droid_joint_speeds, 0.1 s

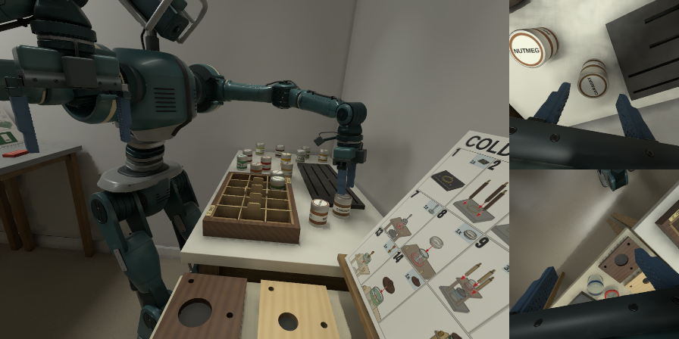R joints 108 93 -76 133 -68 113 -120, 259 -361 263, -1 0 -100, 26 97 0, 110. L joints 90 16 -98 53 92 -77 24, 626 125 94, 11 -3 -99, 23 97 0, 66. Torso joints 425. Base. Camera 649 -575 347, -39 86 -32, 90 43 5

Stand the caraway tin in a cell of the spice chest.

[0.00, 0.00, 0.00, 0.00, 0.00, 0.00, 0.00, 0.00, 0.00, 0.00, 0.00, 0.00, 0.00, 0.00, 0.00, 0.40, 0.000, 0.000, 0.000, 0.00]
